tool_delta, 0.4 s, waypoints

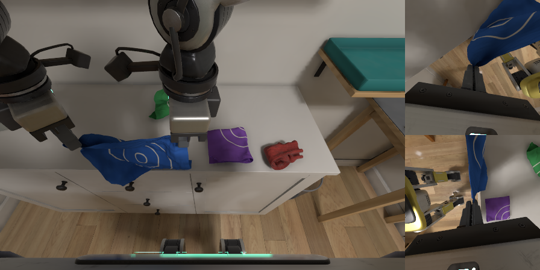R -36 259 176, -14 99 -1, -13 -1 99, 2. L -254 270 178, -7 100 -6, 69 0 -72, 2. Base. Head 0 54. Camera 1285, 0 81 58, 100 0 0

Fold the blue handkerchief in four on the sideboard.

R494500545502500490498 L504501546499493500498
